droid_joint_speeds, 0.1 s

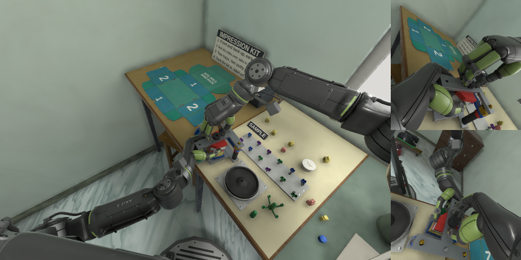R joints 84 23 -87 81 117 -71 -65, 447 5 119, 0 0 -100, -47 88 1, 28, tips 15 25 124, 24 69 125, 6 68 125, -10 40 66, -21 39 59. L joints 8 30 -54 120 -44 -46 151, 441 12 75, 55 -81 -20, -82 -57 0, 28, tips 15 -17 124, 14 -75 125, 6 -45 63, -10 -43 56, -22 -42 51. Torso joints 444. Base. Camera 98 14 558, 63 11 -77, 17 -98 0

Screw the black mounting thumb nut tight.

[0.06, 0.02, -0.04, 0.08, -0.07, 0.07, 0.25, 0.75, 0.007, 0.035, 0.000, 0.000, -0.041, 0.000, 0.000, -0.036, 0.001, 0.000, 0.000, 0.000, 0.000, 0.000, 0.000, 0.00, 0.00, 0.00, 0.00, 0.00, 0.00, 0.00, 0.87, 0.000, 0.000, 0.000, 0.000, 0.000, 0.000, 0.000, 0.000, 0.000, 0.000, 0.000, 0.000, 0.000, 0.000, 0.000, 0.000, 0.000, 0.000, 0.00]
